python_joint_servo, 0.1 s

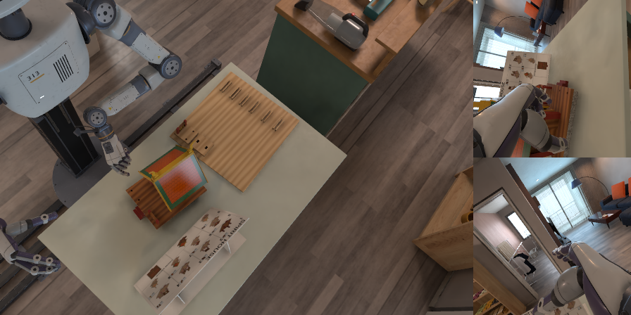R joints -2 67 26 135 -125 47 -79, 507 -299 619, 60 74 -30, 80 -58 14, 96, tips 15 -12 123, 21 106 124, 4 106 125, -13 107 122, -28 104 102. L joints 26 28 -98 119 -28 -85 46, 313 33 123, 39 34 -86, -71 70 -5, 50, tips 15 -2 125, 15 -92 125, 6 -44 74, -10 -40 66, -21 -39 60. Torso joints 904. Base. Camera 838 -230 1581, -15 36 -92, 76 64 13
right.servo_j([-0.040, 1.166, 0.452, 2.354, -2.182, 0.828, -1.379])
right.gripper.move(0.096)
right.move_thumb(0.015, -0.012, 0.123)
right.move_index(0.021, 0.106, 0.124)
right.move_middle(0.004, 0.106, 0.125)
right.move_ring(-0.013, 0.107, 0.122)
right.move_little(-0.028, 0.104, 0.102)
left.servo_j([0.449, 0.490, -1.714, 2.071, -0.480, -1.481, 0.806])
left.gripper.move(0.050)
left.move_thumb(0.015, -0.002, 0.125)
left.move_index(0.015, -0.092, 0.125)
left.move_middle(0.006, -0.044, 0.074)
left.move_ring(-0.010, -0.040, 0.066)
left.move_little(-0.021, -0.039, 0.060)
torso.move(0.904)
base.move(0.000, 0.000, 0.000)

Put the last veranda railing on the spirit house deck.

right.servo_j([-0.039, 1.168, 0.452, 2.354, -2.182, 0.829, -1.377])
left.servo_j([0.466, 0.666, -1.825, 2.149, -0.587, -1.354, 0.794])
left.move_middle(0.006, -0.043, 0.074)
left.move_ring(-0.010, -0.041, 0.066)
base.move(0.000, 0.000, 0.001)
